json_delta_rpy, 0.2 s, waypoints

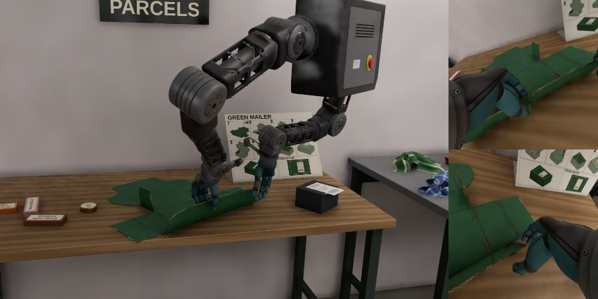R 240 25 55, 3 39 -92, 40 -85 -34, 58, tips 15 10 124, 21 83 125, 4 83 125, -12 84 121. L 287 225 61, -4 -24 -97, -97 26 -3, 20, tips 15 -28 124, 21 -63 126, 4 -63 125, -12 -62 122. Base. Camera -553 1281 597, 58 -78 -25, -80 -60 3

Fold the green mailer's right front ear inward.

{"right": {"position": {"x": -0.5, "y": 0.5, "z": -6.1}, "rotation": {"roll": 0.0, "pitch": 0.0, "yaw": 0.2}, "thumb": {"thumb_x": 0.1, "thumb_y": -0.1, "thumb_z": 0.0}, "index": {"index_x": 0.0, "index_y": 0.2, "index_z": 0.0}, "middle": {"middle_x": 0.0, "middle_y": -0.2, "middle_z": 0.0}, "ring": {"ring_x": 0.0, "ring_y": -0.2, "ring_z": 0.0}}, "left": {"position": {"x": -0.2, "y": -0.7, "z": -0.1}, "grip": 0.13, "thumb": {"thumb_x": 0.0, "thumb_y": -3.3, "thumb_z": 0.0}, "index": {"index_x": 0.0, "index_y": 5.0, "index_z": 0.0}, "middle": {"middle_x": 0.0, "middle_y": 5.0, "middle_z": 0.0}, "ring": {"ring_x": 0.0, "ring_y": 6.0, "ring_z": 0.0}}, "base": {"forward": -0.1, "left": -0.1, "turn_left": 0.0}}
